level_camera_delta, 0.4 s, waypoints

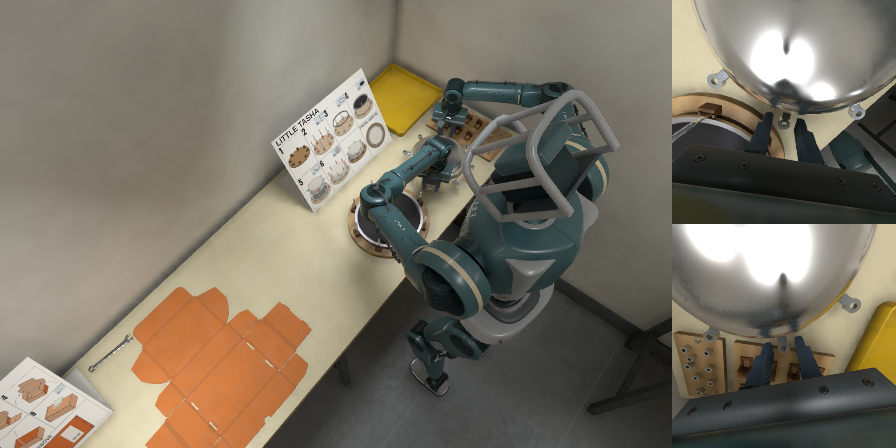R 312 1322 1087, 0 100 0, -95 0 31, 30. L 236 1322 858, 0 100 -1, 95 0 -31, 31. Base. Camera 1381, -6 88 48, 100 6 0

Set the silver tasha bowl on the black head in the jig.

R500500500499501501470 L500500500501500500470 B500500500
